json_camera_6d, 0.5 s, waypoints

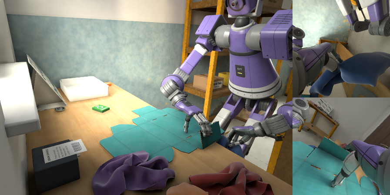R 208 141 760, 17 98 0, 52 -9 -85, 96, tips 15 -18 120, 21 109 122, 4 109 124, -13 110 120. L 404 237 887, -62 78 6, 31 32 -90, 0, tips -2 -46 120, 20 -40 122, 9 -52 128, -13 -48 123. Base. Camera 1155, 2 -94 -33
{"right": {"position": [0.208, 0.141, 0.760], "rotation": [0.839, -0.147, 0.525, 0.516, -0.094, -0.851], "gripper": 0.096, "thumb": [0.015, -0.018, 0.120], "index": [0.021, 0.109, 0.122], "middle": [0.004, 0.109, 0.124], "ring": [-0.013, 0.110, 0.120]}, "left": {"position": [0.404, 0.237, 0.887], "rotation": [0.723, 0.534, 0.439, 0.310, 0.318, -0.896], "gripper": 0.000, "thumb": [-0.002, -0.046, 0.120], "index": [0.020, -0.040, 0.122], "middle": [0.009, -0.052, 0.128], "ring": [-0.013, -0.048, 0.123]}, "base": [0.000, 0.000, 0.000]}

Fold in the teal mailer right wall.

{"right": {"position": [0.216, 0.156, 0.762], "rotation": [0.834, -0.161, 0.528, 0.505, -0.162, -0.848], "gripper": 0.096, "thumb": [0.021, -0.003, 0.125], "index": [0.021, 0.109, 0.122], "middle": [0.004, 0.109, 0.124], "ring": [-0.012, 0.109, 0.121]}, "left": {"position": [0.405, 0.304, 0.859], "rotation": [0.674, 0.590, 0.444, 0.308, 0.322, -0.895], "gripper": 0.000, "thumb": [0.017, -0.071, 0.109], "index": [0.018, -0.030, 0.116], "middle": [0.005, -0.037, 0.120], "ring": [-0.013, -0.047, 0.122]}, "base": [0.000, 0.000, 0.000]}
